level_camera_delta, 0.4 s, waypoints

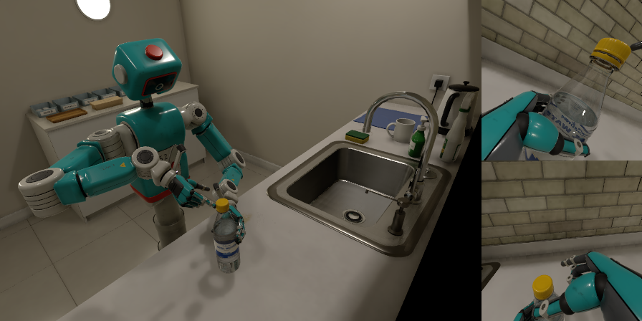R -92 378 514, 78 57 24, 30 0 -96, 40, tips 9 -3 82, 10 65 83, 4 29 49, -7 27 43, -15 26 38. L -66 499 522, -44 14 -89, -90 0 44, 55, tips 9 1 83, 13 -64 83, 2 -63 84, -9 -64 82, -19 -63 70. Camera 617, -3 49 87, 100 6 0

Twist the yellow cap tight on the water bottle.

R496493497499497504500t500500500i500500500m500500500r500500500l501499501 L503495500500500500485t504454490i500526500m501512499r500508501l499502500
